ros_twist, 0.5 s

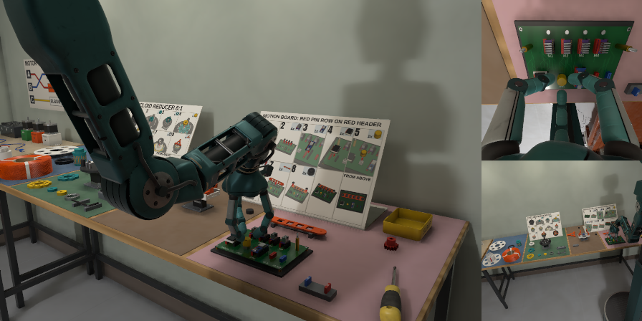R 493 -17 54, 1 -3 -100, -58 -82 2, 26, tips 0 -22 153, 18 11 152, -18 11 152. Base. Camera -184 -436 414, 82 52 -24, 53 -85 -2

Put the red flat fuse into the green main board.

twist: {linear: {x: -0.023, y: -0.095, z: 0.092}, angular: {x: -0.07, y: -0.48, z: -0.01}}
gripper: {position: 0.026}
thumb: {thumb_x: 0.000, thumb_y: 0.000, thumb_z: 0.000}
index: {index_x: -0.001, index_y: 0.000, index_z: 0.002}
middle: {middle_x: -0.001, middle_y: -0.001, middle_z: 0.002}
cmd_vel: {linear: {x: 0.000, y: 0.000}, angular: {z: 0.000}}
